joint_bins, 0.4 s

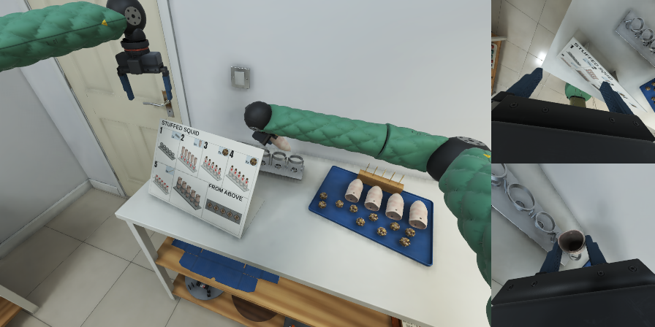R joints 78 32 -83 105 -144 99 21, 872 -105 185, 61 -33 -72, 48 -57 67, 44. L joints 105 50 -92 97 -80 98 -133, 806 300 374, 0 0 -100, 0 -100 0, 110. Torso joints 726. Base. Camera 152 2 636, 77 0 -63, 0 -100 0

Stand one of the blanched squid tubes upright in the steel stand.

129 115 133 115 130 125 181 79 128 128 128 128 128 128 128 255 129 128 128 128
